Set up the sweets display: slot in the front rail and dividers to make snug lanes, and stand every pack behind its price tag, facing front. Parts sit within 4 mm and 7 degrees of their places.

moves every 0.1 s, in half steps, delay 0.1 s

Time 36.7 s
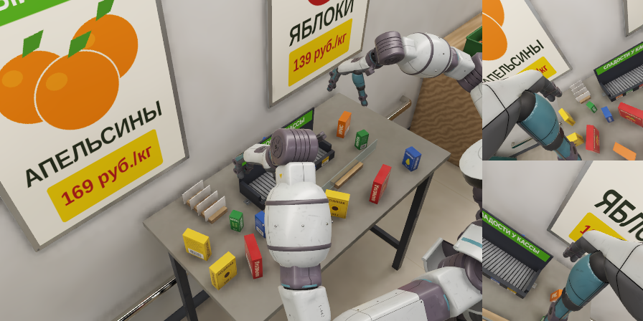C544 R580754590500600500429500571119t521486652i530630654m506630655e698748603 L500727461500600501571501429119t521514652i530370654m506370654e526748355

hold
R500496500 L500496500
R500488500e489508501 L501488498e494500509
R501478498e483510502 L502478499
R501468498e482502499 L502470501e492486514
R502462501e482494497 L500460500e489482520
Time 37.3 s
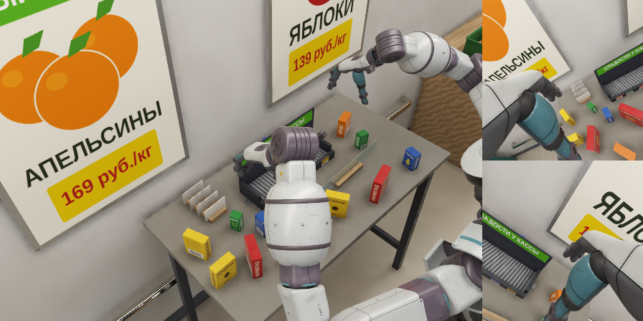C544 R580752589500600500429500570119t521486652i530630654m506630655e696749603 L500725460500600501571501429119t521514652i530370654m506370654e525747357

R502448501e483482495 L501448498e491472520
R500444500502500501500e483476495 L501444498e491468520
R501444498e483472494 L502446499499500502500e493466521
R501454498e489472495 L500454500e494468515
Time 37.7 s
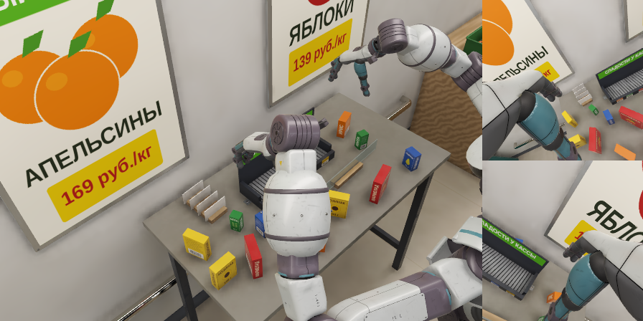C544 R580742589500600500429500570119t521486652i530630654m506630655e693746603 L500715460500600501571501429119t521514652i530370654m506370654e523742361

R500458500e493470496 L500458500e497466510
R498460499e493470496 L499460502500500500500e497466510
R500460500e493470494 L500460500e498468508
R500458500e495468495 L500456500e498464508
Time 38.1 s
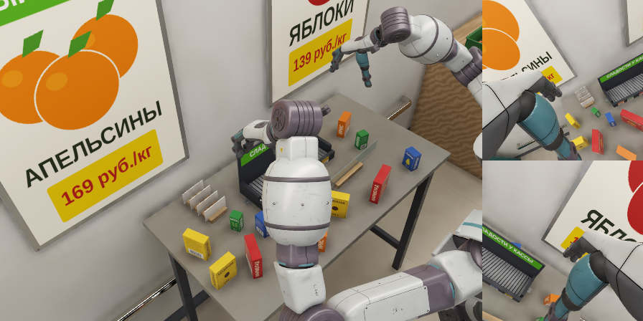C544 R580732589500600501429499570119t521486652i530630654m506630655e690739601 L500705460499600501571501429119t521514652i530370654m506370654e522734364

R500448500e493462494 L501448498e497458510
R501446498e493460494 L502446499e497458512
R501450498e496462493 L502452501e500458506
R500450500e496462493 L500450500e500456506
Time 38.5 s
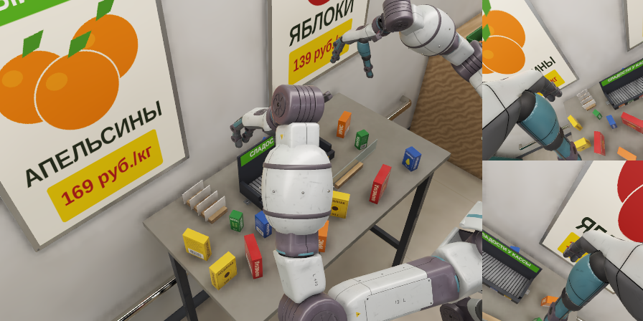C544 R581722589499600501429499570119t521486652i530630654m506630655e689733600 L500696460499600501571501429119t521514652i530370654m506370654e522727365

R500446500e496458493 L500446500e501454504
R500454500e500462492 L501454498e503460503
R502456499e500462492 L502456499e503460503
R501452498501500502500e501460490 L502452499502500501500e503460503
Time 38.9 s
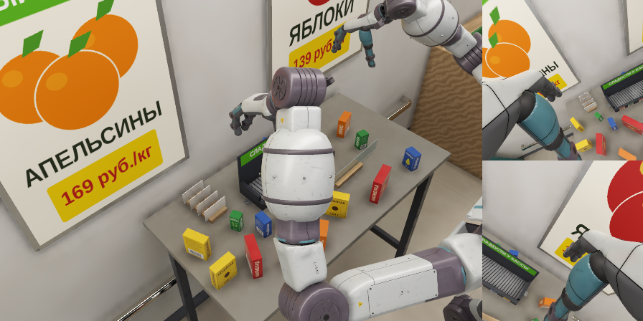C544 R581713589500600501429499570119t521486652i530630654m506630655e688725599 L500686460499600501571501429119t521514652i530370654m506370654e522718367

R501448498e499458489 L502448501e505456503
R500456500e501462490 L501456498e506458500
R500464500e501466488 L501464498e506462500
R500458500e500462485 L500460500e506460502
